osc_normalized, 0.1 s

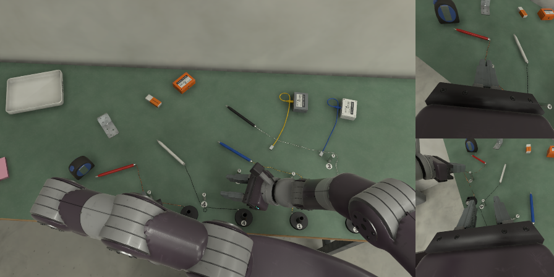R 274 227 1009, 0 82 -58, 100 0 0, 40. L 181 464 930, 56 56 -61, 70 -71 -1, 2. Camera -10 176 1922, 40 15 -90, 33 -94 -2

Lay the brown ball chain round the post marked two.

[0.000, 0.000, 0.000, 0.000, 0.000, 0.000, 0.15, 0.000, 0.000, 0.000, 0.000, 0.000, 0.000, 0.87]
